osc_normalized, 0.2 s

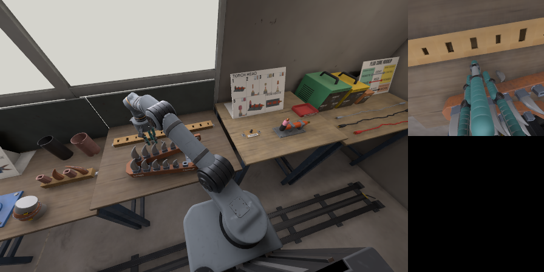R 627 323 43, 0 0 -100, 55 -83 0, 36. Base. Camera 15 148 729, 62 -17 -76, -27 -96 0

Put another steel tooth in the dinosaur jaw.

[0.001, 0.001, -0.032, 0.000, 0.000, 0.000, 0.43, 0.000, 0.000, 0.000]
